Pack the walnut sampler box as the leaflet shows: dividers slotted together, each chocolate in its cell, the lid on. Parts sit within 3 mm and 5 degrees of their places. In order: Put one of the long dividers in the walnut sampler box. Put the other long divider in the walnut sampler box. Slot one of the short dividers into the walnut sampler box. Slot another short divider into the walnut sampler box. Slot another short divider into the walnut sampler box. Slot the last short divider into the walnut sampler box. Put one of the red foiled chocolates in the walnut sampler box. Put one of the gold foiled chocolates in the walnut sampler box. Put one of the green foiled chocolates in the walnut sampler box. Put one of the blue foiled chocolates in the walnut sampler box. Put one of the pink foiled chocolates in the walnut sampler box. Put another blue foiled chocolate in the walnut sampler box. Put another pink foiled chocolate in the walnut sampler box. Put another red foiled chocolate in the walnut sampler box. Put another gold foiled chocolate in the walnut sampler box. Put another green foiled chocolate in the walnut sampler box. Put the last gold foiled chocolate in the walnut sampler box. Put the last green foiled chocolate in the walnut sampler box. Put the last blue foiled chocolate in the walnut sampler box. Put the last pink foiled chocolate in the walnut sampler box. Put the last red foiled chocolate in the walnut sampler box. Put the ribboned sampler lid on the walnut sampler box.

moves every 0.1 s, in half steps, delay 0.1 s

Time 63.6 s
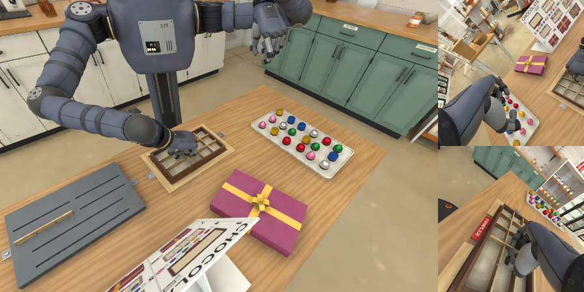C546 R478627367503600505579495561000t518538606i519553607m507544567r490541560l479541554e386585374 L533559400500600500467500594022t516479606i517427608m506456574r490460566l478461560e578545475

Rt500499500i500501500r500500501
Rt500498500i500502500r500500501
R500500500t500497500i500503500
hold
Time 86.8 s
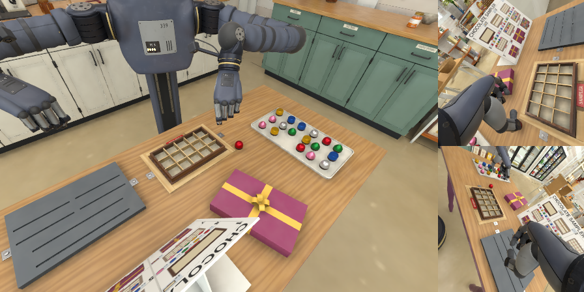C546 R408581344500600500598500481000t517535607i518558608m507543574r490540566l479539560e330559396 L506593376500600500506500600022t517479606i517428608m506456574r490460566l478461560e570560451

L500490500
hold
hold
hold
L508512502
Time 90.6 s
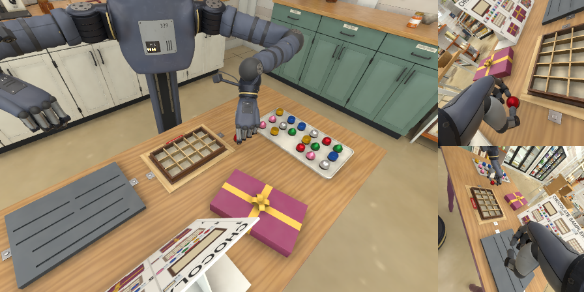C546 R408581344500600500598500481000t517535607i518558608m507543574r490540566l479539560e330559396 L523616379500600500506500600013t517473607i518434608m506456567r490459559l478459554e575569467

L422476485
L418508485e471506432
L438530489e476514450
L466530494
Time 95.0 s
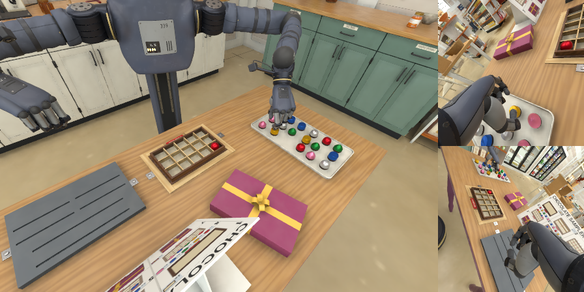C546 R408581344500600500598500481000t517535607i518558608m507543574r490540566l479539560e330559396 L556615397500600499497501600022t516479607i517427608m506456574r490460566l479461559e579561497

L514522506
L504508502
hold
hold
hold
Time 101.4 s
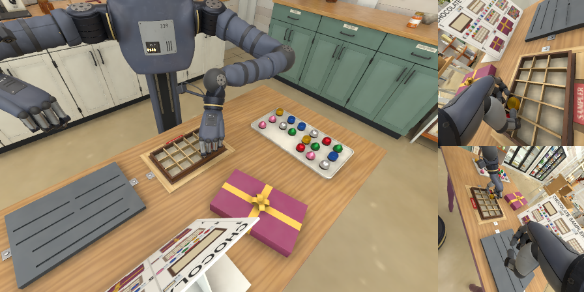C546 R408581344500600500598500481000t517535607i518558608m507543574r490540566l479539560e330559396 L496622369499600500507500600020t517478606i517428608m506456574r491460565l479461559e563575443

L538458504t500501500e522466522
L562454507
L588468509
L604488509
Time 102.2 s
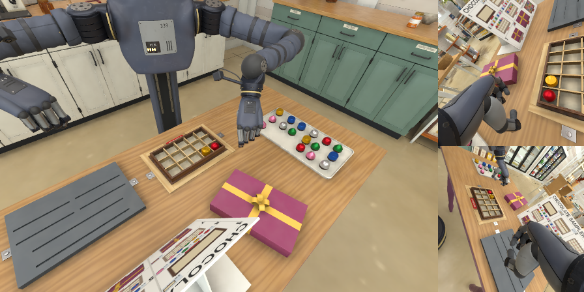C546 R408581344500600500598500481000t517535607i518558608m507543574r490540566l479539560e330559396 L526612372499600500507500600022t517479606i517428608m506456574r491460565l479461559e574567462

L610500509e514486552
L612500509e510488544
L612500509e508490540
L610500511e506492534
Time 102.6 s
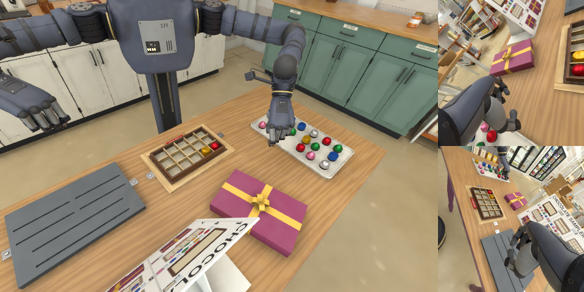C546 R408581344500600500598500481000t517535607i518558608m507543574r490540566l479539560e330559396 L550612374499600500507500600022t517479606i517428608m506456574r491460565l479461559e578564474

L610500511
L610500509
L610500509
L610500511
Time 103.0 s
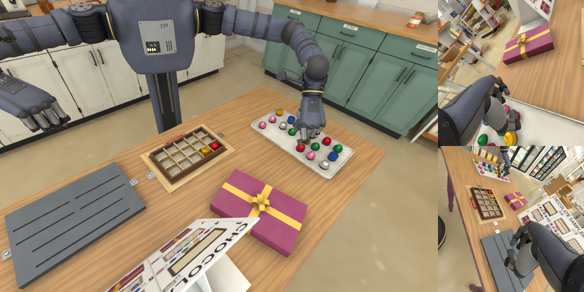C546 R408581344500600500598500481000t517535607i518558608m507543574r490540566l479539560e330559396 L574612376499600500507500600022t517479606i517428608m506456574r491460565l479461559e579564479

L610500511
L610502509
L604516509
L592530509
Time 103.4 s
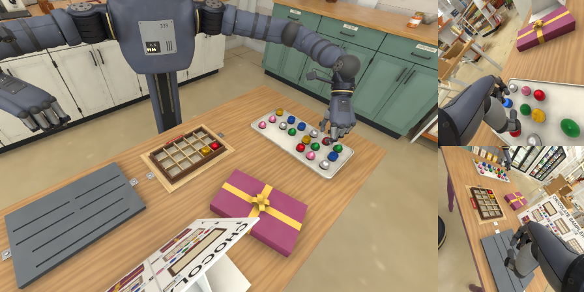C546 R408581344500600500598500481000t517535607i518558608m507543574r490540566l479539560e330559396 L597612378499600500507500600022t517479606i517428608m506456574r491460565l479461559e578565477

L566536505e492508472
L538534504
L516520502
hold
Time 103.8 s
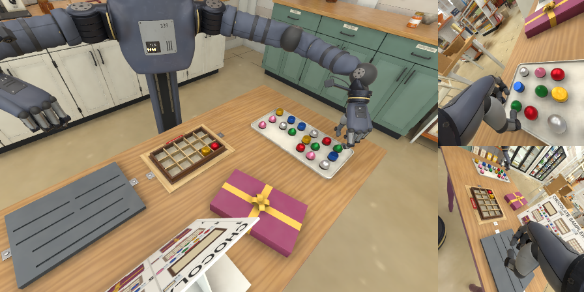C546 R408581344500600500598500481000t517535607i518558608m507543574r490540566l479539560e330559396 L612619379499600500507500600022t517479606i517428608m506456574r491460565l479461559e577567471

hold
hold
hold
L502514496
L502526492500498498500t500496500i500505500
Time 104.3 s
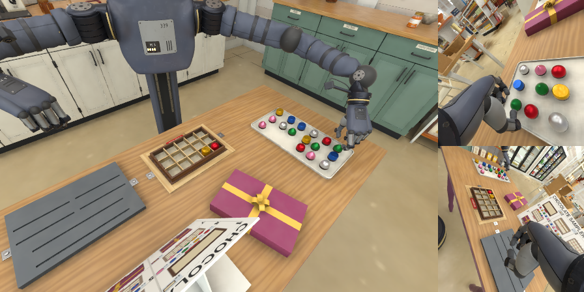C546 R408581344500600500598500481000t517535607i518558608m507543574r490540566l479539560e330559396 L612620379499600500507500600022t517479606i517428608m506456574r491460565l479461559e577567471

L500532494t500495500
L500528498i501505500
L500516498i501505500
L500506500t501498500i501505500
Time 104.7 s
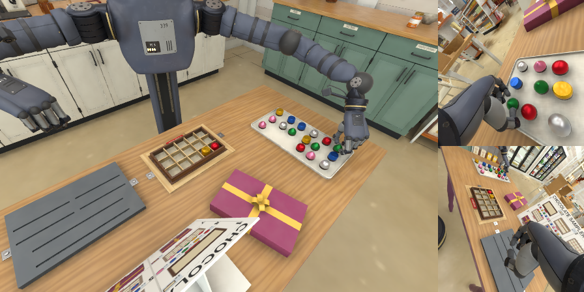C546 R408581344500600500598500481000t517535607i518558608m507543574r490540566l479539560e330559396 L613625378500600500506500600016t517475606i517432608m506456574r491460565l479461559e576570469

Lt500498500i500505500
Lt500500499i500502498
Lt499498499i500502498m500500497r499500497l501499498
hold
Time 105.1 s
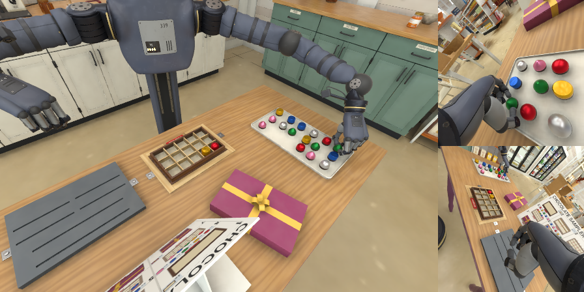C546 R408581344500600500598500481000t517535607i518558608m507543574r490540566l479539560e330559396 L613626378500600500506500600014t517475607i517435609m506456574r491460565l479461559e576570469

Lt500496499i501505499m500500497r500500497l501500497
Lm500500497r500500497l500500498
L500498500
L500486500m500500497r500499498l500499498
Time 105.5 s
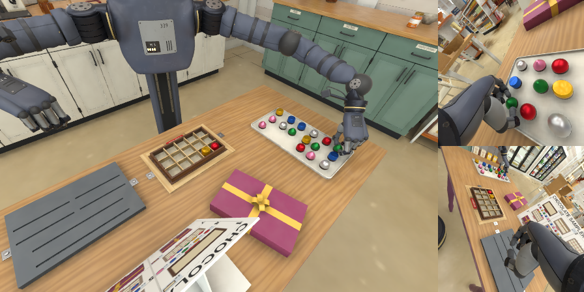C546 R408581344500600500598500481000t517535607i518558608m507543574r490540566l479539560e330559396 L613626378500600500506500600013t517474607i518435608m506456570r490460562l479461556e576570469

L498468500
L492452500
L482446498
L458442494
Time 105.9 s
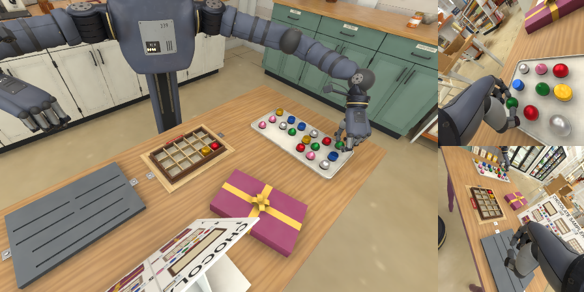C546 R408581344500600500598500481000t517535607i518558608m507543574r490540566l479539560e330559396 L612620378500600500506500600013t517474607i518435609m507456567r490459560l479460554e576568470

L434444491m500500499r500499499l500500499
L410464489e508478526
L398486487
L394498487
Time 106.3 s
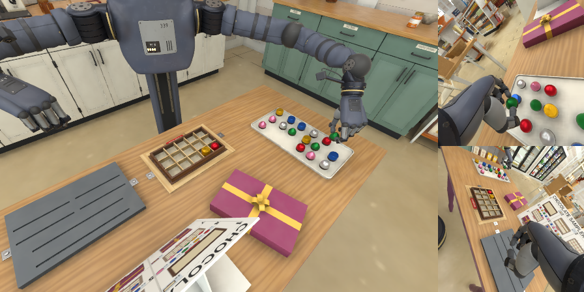C546 R408581344500600500598500481000t517535607i518558608m507543574r490540566l479539560e330559396 L599610376501600500506500600013t517474607i518435609m507456567r490458559l478460554e578563475

L394500485
L394500485
L392500487
L392500487
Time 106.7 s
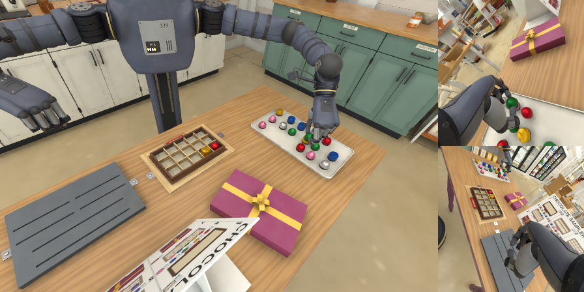C546 R408581344500600500598500481000t517535607i518558608m507543574r490540566l479539560e330559396 L577610373501600500506500600013t517474607i518435609m507456566r490458559l478460553e578563477

L392500485500502502500e496498474
L394500485
L394500485
L394500487
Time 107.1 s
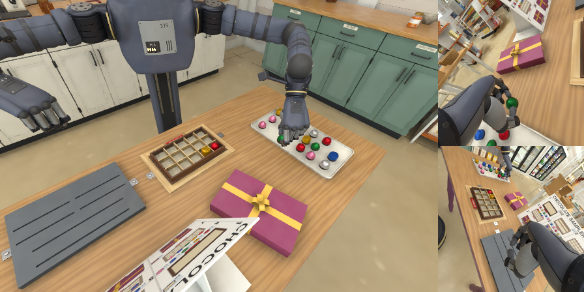C546 R408581344500600500598500481000t517535607i518558608m507543574r490540566l479539560e330559396 L554610370500600500507500600013t517474607i518435609m507456566r490458559l478460553e577563472

L394500487
L392500487
L392500487e475504436
L394500487e469500430
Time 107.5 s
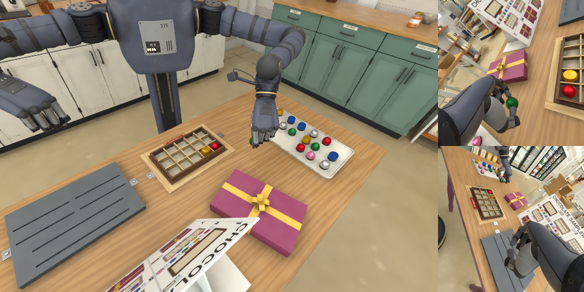C546 R408581344500600500598500481000t517535607i518558608m507543574r490540566l479539560e330559396 L531610367500600500507500600013t517474607i518435609m507456566r490458559l478460553e574565461

L394498485e465500428
L394500487
L394502487
L400512487
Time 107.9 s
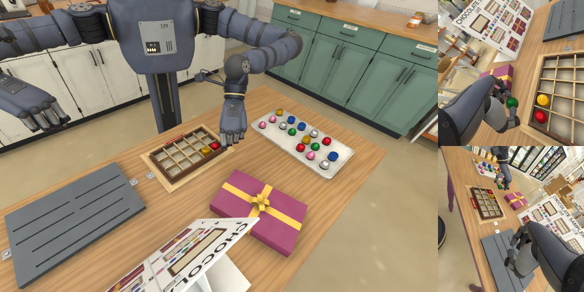C546 R408581344500600500598500481000t517535607i518558608m507543574r490540566l479539560e330559396 L508610364500600500507500600013t517474607i518435609m507456566r490458559l478460553e567566446

L410524489
L436530493
L464530496
L486520498
